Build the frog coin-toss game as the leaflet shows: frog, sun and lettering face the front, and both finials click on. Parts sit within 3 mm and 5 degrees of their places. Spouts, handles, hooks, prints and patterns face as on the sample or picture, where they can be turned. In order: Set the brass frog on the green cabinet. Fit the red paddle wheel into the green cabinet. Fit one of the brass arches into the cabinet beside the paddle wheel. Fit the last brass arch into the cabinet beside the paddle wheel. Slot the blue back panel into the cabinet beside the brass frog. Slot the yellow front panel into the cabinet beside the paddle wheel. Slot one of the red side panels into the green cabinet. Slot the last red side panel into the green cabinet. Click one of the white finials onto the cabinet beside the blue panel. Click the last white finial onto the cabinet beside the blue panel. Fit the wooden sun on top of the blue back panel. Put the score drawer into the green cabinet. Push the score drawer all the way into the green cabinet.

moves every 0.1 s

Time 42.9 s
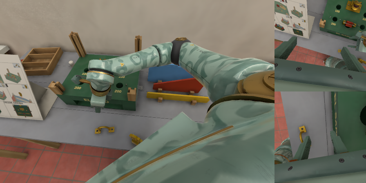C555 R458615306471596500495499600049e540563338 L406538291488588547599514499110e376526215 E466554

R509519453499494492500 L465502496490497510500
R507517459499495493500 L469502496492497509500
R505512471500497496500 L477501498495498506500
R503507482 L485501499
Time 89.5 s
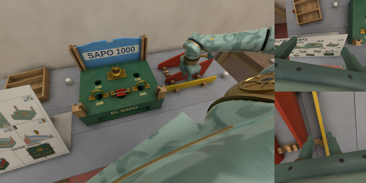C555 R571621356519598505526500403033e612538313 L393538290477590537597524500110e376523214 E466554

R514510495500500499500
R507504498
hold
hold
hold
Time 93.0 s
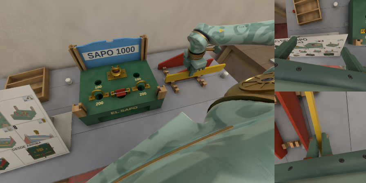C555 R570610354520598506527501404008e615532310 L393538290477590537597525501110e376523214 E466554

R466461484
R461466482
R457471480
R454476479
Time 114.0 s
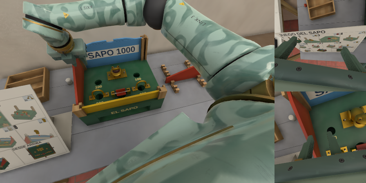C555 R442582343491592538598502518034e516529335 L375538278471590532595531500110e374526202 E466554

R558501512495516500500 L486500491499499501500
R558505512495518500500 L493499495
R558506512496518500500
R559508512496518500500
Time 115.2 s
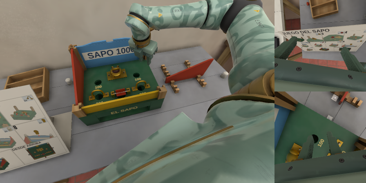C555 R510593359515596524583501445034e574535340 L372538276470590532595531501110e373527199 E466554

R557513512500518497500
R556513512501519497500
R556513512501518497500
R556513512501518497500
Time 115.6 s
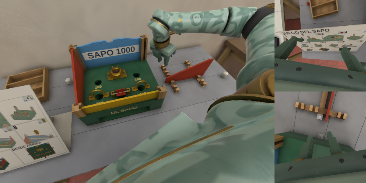C555 R534599364524595519566498425034e590538333 L372538276470590532595531501110e373527199 E466554

R556512512502518497500
R555513511502518497500
R555513512503518496500
R555514512503517496500
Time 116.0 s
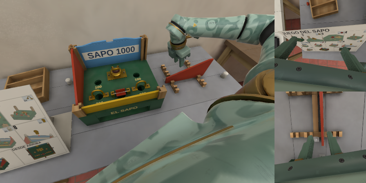C555 R560605370534593513541498409034e601540325 L372538276470590532595531501110e373527199 E466554

R554514512503515496500
R549512511502511497500
R542510509502507498500
R530507507
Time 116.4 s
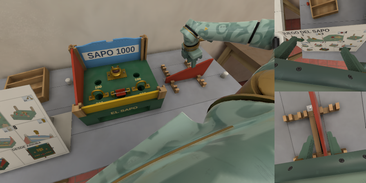C555 R578610374538592510527500404034e607540319 L372538276470590532595531501110e373527199 E466554

R518505504501501500500
R507502502
hold
R500499500
hold
R500500500
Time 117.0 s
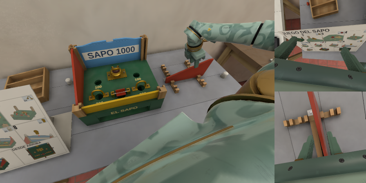C555 R583611376539592511526500404034e608540318 L372538276470590532595531501110e373527199 E466554

R501505500
R502511500
R503517500
R504521501
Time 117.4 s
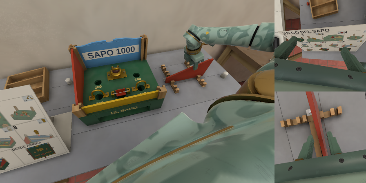C555 R584616376539592511526500404034e608541318 L372538276470590532595531501110e373527199 E466554

R504520501
R503516501500500500500
R502511500
R501506500
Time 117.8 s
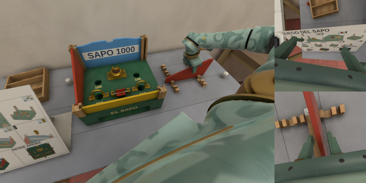C555 R585623376539592510526500403034e606542320 L372538276470590532595531501110e373527199 E466554

R501503500
hold
hold
hold
R500499499500500500466
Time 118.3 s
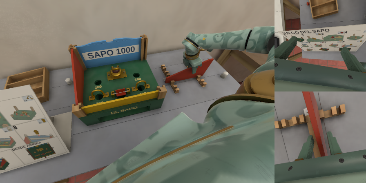C555 R585624376539592511526500403034e606543320 L372538276470590532595531501110e373527199 E466554

hold
hold
hold
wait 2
R500491500
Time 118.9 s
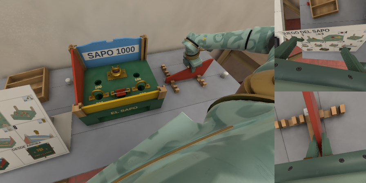C555 R585624376539592510526500403009e606543320 L372538276470590532595531501110e373527199 E466554

R499481500
R493466498499497500500
R486455497498493501500
R475452496497484503500
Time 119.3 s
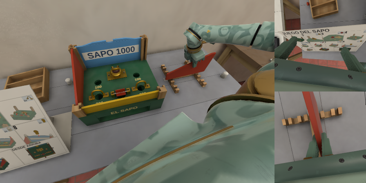C555 R582611376537592512531499405009e608540317 L372538276470590532595531501110e373527199 E466554

R466456495496475505500
R461459495496470505500
R460461495497469505500
R459463495498469504500
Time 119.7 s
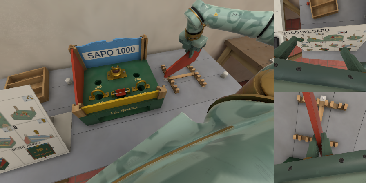C555 R567593374525595520566498425009e609538317 L372538276470590532595531501110e373527199 E466554

R458464495499469503500
R457464495500469502500
R457464494501469502500e490491510 Le501500500
R457465494502469502500
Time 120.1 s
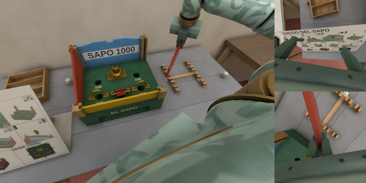C555 R549578371511595528593501462009e606536320 L372538276470590531595531501110e373527199 E466554

R456466494504469501500
R456468494505469500500
R454468494506470500500
R456473494506475499500
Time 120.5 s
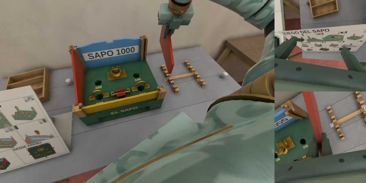C555 R533567369498594535600502501009e599533327 L372539277470590532595531501110e373528199 E466554

R460480494505480499500
R472491496503488500500
R484501497
R494504498
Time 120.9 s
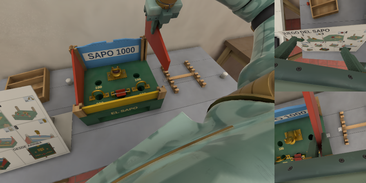C555 R518561367489591539597500526009e592531331 L372539277470590532595531501110e373528199 E466554

R499502499500500500500
hold
hold
R501500499
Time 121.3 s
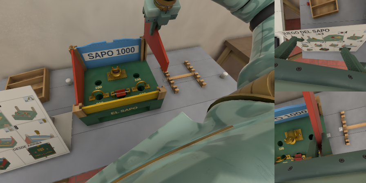C555 R517561367489592539596500526009e591532332 L372539277470590532595531501110e373528199 E466554

R502503499
R502504499
R502505498
R501505498
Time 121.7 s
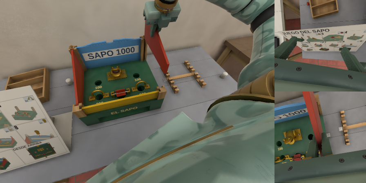C555 R518563366489591539597500526009e592532331 L372539277470590532595531501110e373528199 E466554

R501505499
R500505500
R500505501
R499504502
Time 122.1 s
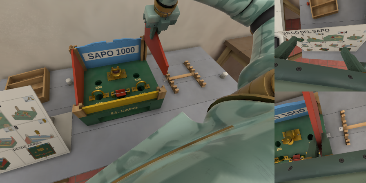C555 R518566367489592539597500526009e592533331 L372539277470590532595531501110e373528199 E466554

R500504502
R500503501
R500502501
R500501500501500500500
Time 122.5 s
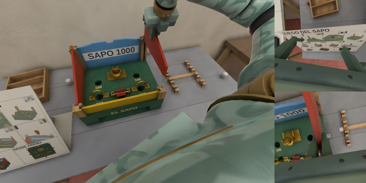C555 R517567368489592539597500526009e592534331 L372539277470590532595531501110e373528199 E466554

hold
R500499500
hold
hold
hold
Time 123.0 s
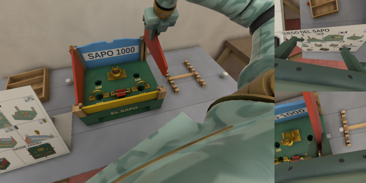C555 R517567368489591539596500526009e592534331 L372539277470590532595531501110e373528199 E466554

R500505500
R500512500
R500520500
R500525501
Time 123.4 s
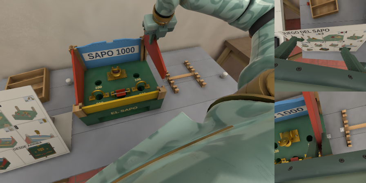C555 R517573368489591540597500526009e593536331 L372539277470590532595531501110e373528200 E466554

R500528501
R500528501500499501500
R500528501
R500527501
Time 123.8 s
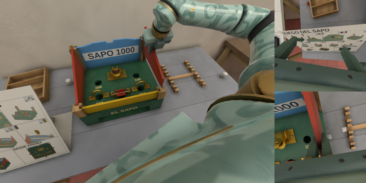C555 R517585368488591539596501527009e594539330 L372539277470590532595531501110e373528200 E466554

R500528501
R500528500
R500525500
R500521500
